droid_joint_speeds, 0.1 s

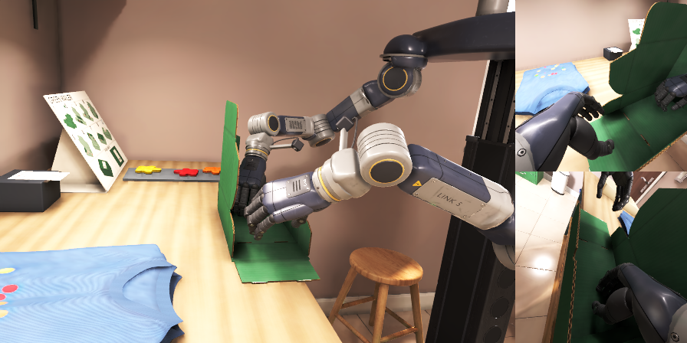R joints 53 54 -83 86 70 -62 -30, 512 -155 16, -2 -2 -100, 57 82 -3, 18, tips 15 31 123, 21 64 124, 4 65 124, -12 68 121, -27 70 109. L joints 37 37 -43 85 59 -72 7, 553 107 96, -13 -57 -81, -96 26 -3, 52, tips 15 -13 124, 21 -80 125, 4 -80 125, -13 -81 122, -28 -83 110. Torso joints 555. Base. Camera 797 677 331, -32 -92 -23, -95 31 7

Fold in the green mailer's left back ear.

[-0.01, 0.00, 0.00, -0.01, 0.00, 0.00, 0.00, 0.72, 0.000, 0.000, 0.000, 0.000, 0.000, 0.000, 0.000, 0.000, 0.000, 0.000, 0.000, 0.000, 0.000, 0.000, 0.000, 0.00, 0.00, 0.00, -0.01, 0.00, 0.00, 0.00, 0.46, 0.000, 0.000, 0.000, 0.000, 0.000, 0.000, 0.000, 0.000, 0.000, 0.000, 0.000, 0.000, 0.000, 0.000, 0.000, -0.001, 0.000, 0.000, 0.00]
